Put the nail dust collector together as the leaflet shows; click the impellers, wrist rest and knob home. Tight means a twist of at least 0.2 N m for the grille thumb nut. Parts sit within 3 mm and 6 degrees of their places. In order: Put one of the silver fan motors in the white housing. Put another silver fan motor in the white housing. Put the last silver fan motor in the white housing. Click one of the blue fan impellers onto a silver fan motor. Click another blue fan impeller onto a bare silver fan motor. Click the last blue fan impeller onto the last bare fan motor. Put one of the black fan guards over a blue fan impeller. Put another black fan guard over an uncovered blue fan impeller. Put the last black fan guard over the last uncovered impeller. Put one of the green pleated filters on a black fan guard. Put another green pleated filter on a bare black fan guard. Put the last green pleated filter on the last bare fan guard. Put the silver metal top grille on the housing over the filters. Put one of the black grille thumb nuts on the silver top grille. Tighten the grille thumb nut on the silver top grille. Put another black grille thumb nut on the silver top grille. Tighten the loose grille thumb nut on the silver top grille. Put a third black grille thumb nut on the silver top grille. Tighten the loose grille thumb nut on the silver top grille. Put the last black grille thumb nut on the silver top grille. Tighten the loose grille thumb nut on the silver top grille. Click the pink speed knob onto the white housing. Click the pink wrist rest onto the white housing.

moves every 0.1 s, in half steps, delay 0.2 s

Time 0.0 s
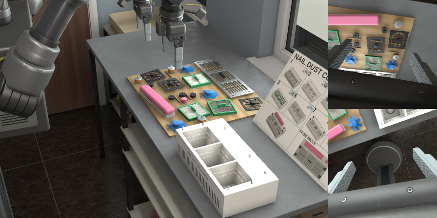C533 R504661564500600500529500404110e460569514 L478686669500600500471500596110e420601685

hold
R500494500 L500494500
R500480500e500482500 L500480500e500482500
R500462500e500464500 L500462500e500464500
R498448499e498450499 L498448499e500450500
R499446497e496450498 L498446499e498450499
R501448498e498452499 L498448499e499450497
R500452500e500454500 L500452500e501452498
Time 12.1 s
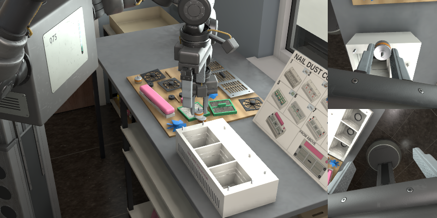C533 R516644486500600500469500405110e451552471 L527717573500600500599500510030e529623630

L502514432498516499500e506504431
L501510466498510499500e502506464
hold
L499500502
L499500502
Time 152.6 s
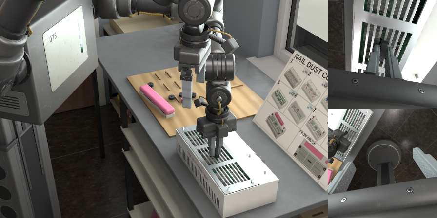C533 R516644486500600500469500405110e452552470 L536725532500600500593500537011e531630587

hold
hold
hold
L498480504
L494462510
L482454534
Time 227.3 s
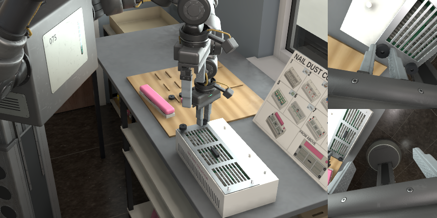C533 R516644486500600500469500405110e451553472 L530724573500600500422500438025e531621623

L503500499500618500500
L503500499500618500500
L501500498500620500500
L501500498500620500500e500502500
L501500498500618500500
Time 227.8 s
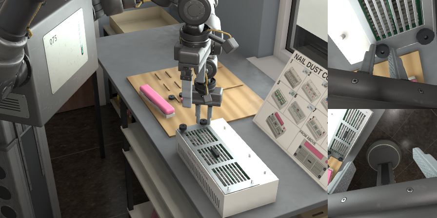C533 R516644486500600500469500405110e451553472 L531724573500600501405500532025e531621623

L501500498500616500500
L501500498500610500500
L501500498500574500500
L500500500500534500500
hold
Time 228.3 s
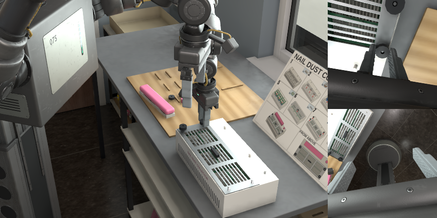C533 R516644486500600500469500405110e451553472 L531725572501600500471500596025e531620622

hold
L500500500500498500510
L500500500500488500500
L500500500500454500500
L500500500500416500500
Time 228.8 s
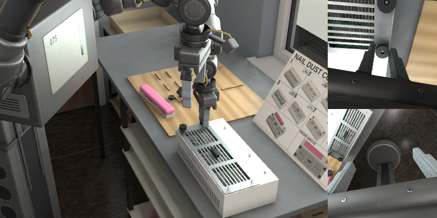C533 R516644486500600500469500405110e451553472 L531725572501600500477500597034e531619622

L498500499500390500500
L500500500500384500500
L498500499500382500500
L500500500500382500500
L500500500500382500500e500512506
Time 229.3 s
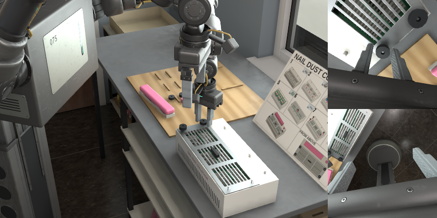C533 R516644486500600500469500405110e451553472 L531725572500600501416500555034e531622623

L500500500500380500500
L500500500500382500500
L498500499500380500500e500510506
L500500500501380498500
L500498500501382498500
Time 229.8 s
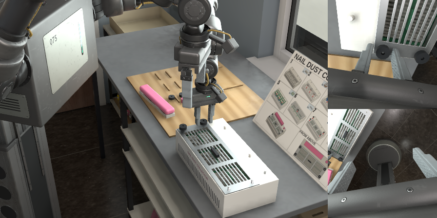C533 R516644486500600500469500405110e451553472 L531725572499600500409500460034e531626625

L500500500500382500500
L498500499500382500500
L498500499500380500500e500508504
L500500500500382500500
L500500500500380500500
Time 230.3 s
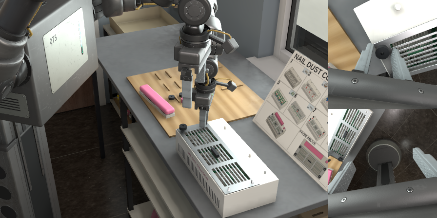C533 R516644486500600500469500405110e451553472 L531725572500600500484500401034e530629627

L500500500500382500500
Re501500498 L500500500500380500500e502494496
L500500500500382500500
L501500498500382500500e502492496
L498500499500382500500
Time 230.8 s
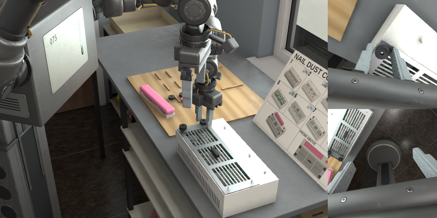C533 R516644486500600500469500405110e451553471 L531725573500600500568500427034e530631628

L500498500500380500500
Re500502500 L499500502500380500500e501494498
L500500500500380500500
L500500500500382500500e501494498
L498500499500382500500
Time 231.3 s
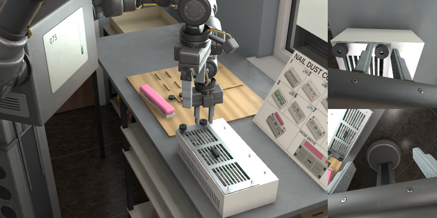C533 R516644486500600500469500405110e451552471 L531725573500600500596500528034e530631628

L500500500500388500500
L500500500500426500500
hold
L500500500500494500500
hold
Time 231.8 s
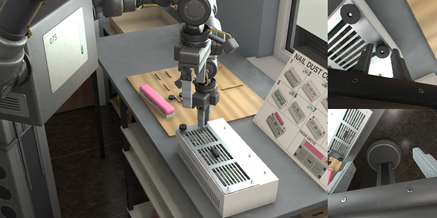C533 R516644486500600500469500405110e451552471 L531725572501600500547500588034e530632628

hold
L498498499500504500479
L500500500500512500500
L500500500500544500500
L500500500500580500500e503488497
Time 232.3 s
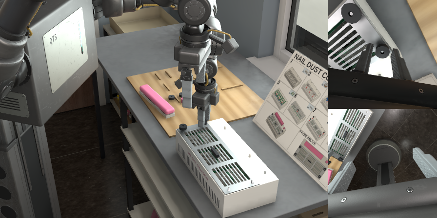C533 R516644486500600500469500405110e451552471 L531725572501600500545500589034e530632628

L499500502500606500500
L499500502500612500500
L499500502500616500500e501488498
L499500502500616500500
L501500503500614500500
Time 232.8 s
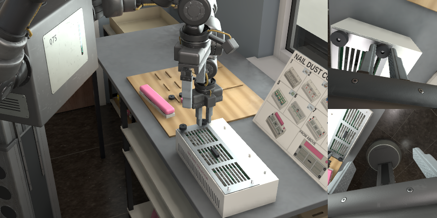C533 R516644486500600500469500405110e451553471 L531725572500600499593500536025e530630627

L501500503500614500500e500484494
L501500503500614500500
L503500503500614500500
L504500502500614500500
L504500502501616498500e501484492
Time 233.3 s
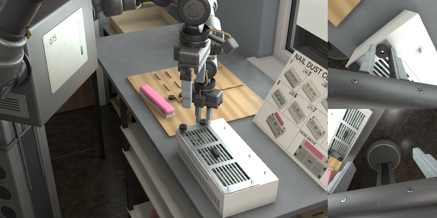C533 R516644486500600500469500405110e451553471 L530725572500600499583500444025e530627626

L504500502501614498500
L504500502501614498500
L504500502501614498500
L504500500501614498500e502480486
L504500500501614498500
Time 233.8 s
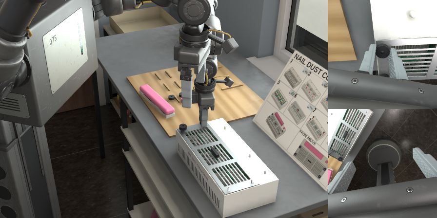C533 R516644486500600500469500405110e451553471 L530725572499600500501500400025e531624625

L504500500501616498500
L504500500499616497500
L503500497498616499500
L503500497500614500500e501504498
L503500497500614500500
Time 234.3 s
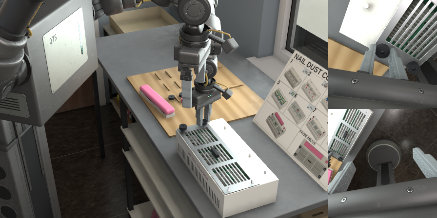C533 R516644486500600500469500405110e451553471 L530725573499600500418500442025e531621623

L503500497498616499500
L502500496498616499500e500498500
L502500496498616499500e500508506
L502500496500608500500
L501500498500572500500
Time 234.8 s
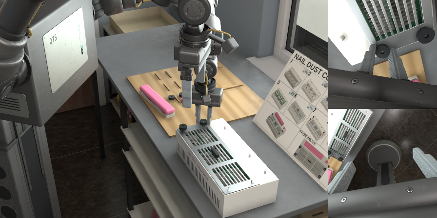C533 R516644486500600500469500405110e451553471 L531725573500600501406500534025e531621622

L501500498500532500500
hold
hold
L501500498500532500500
L501500498500558500500
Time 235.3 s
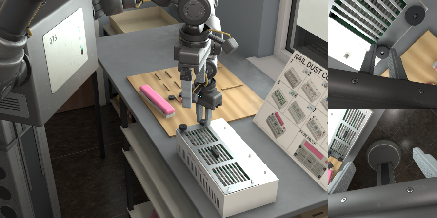C533 R516644486500600500469500405110e451553471 L531725572500600501428500569023e531621623

L501500498500552500500
hold
hold
hold
L502500501500502500513
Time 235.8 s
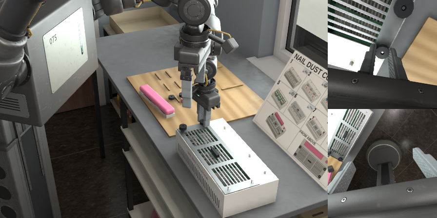C533 R516644486500600500469500405110e451553471 L530725572500600501449500586023e531621622

hold
hold
L500500500
hold
hold
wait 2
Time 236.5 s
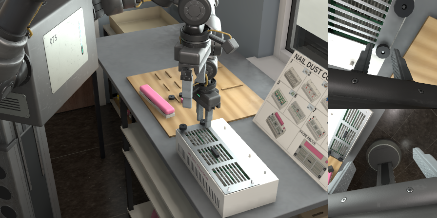C533 R517644486500600500469500405110e451553471 L531725572500600501449500586036e531621622

L497486501
L493472501
L475464509
L455470516
L449478518
L460484514e495484511
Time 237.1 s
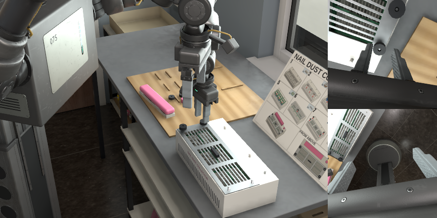C533 R517644486500600500469500405110e451553471 L528720574500600501449500586036e530618623

L477492508e498488506
hold
hold
hold
hold
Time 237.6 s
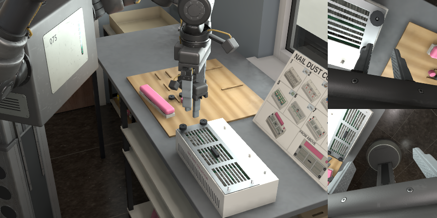C533 R516644486500600500469500405110e451553471 L521717576500600500449500586036e529615626

B496500502
B484500507
B471500513
L492496503 B465499517
B473499515
L497498503498500499500 B487500506
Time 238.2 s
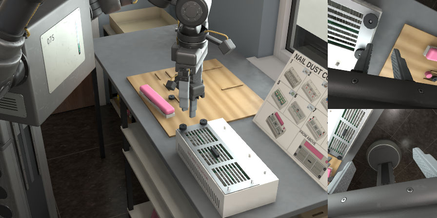C533 R513645488499600500470500405110e446553474 L516718578499600501448499586036e523615629

B497500491
B501500475
L507504492 B501500458
R491496494 L495496496 B500500446
L490492498 B500500436
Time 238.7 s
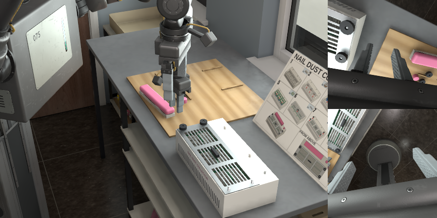C533 R506645492500600500470500404110e440553476 L509718582500600500448500586036e516615632

B500500428
R501502498 B500500423
L506504496 B500500421
B500500423
R496498500 B500500427
